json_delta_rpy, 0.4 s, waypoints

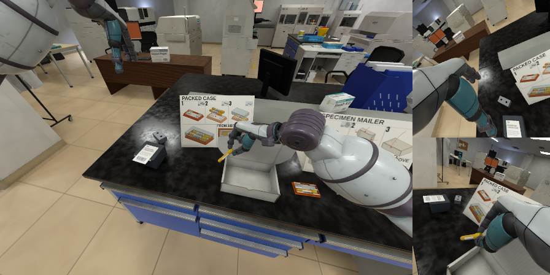R 575 -148 216, 8 33 -94, 94 30 19, 2, tips 21 42 153, 24 72 155, 9 56 78. L 763 223 488, 0 -1 -100, -100 0 0, 119, tips 22 14 152, 30 -130 154, 6 -130 154. Base. Camera 197 -8 623, 74 -6 -67, -9 -100 0

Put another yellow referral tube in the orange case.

{"right": {"position": {"x": -57.2, "y": -133.4, "z": -27.3}, "rotation": {"roll": 9.8, "pitch": 6.3, "yaw": -9.5}, "grip": 0.00, "thumb": {"thumb_x": 0.3, "thumb_y": 7.4, "thumb_z": -2.0}, "index": {"index_x": 1.0, "index_y": -7.5, "index_z": -2.2}, "middle": {"middle_x": 0.0, "middle_y": 0.0, "middle_z": -0.1}}, "left": {"position": {"x": 0.0, "y": 0.2, "z": -0.1}, "rotation": {"roll": 0.1, "pitch": 0.0, "yaw": 0.0}}, "base": {"forward": 0.0, "left": 0.1, "turn_left": 0.0}}
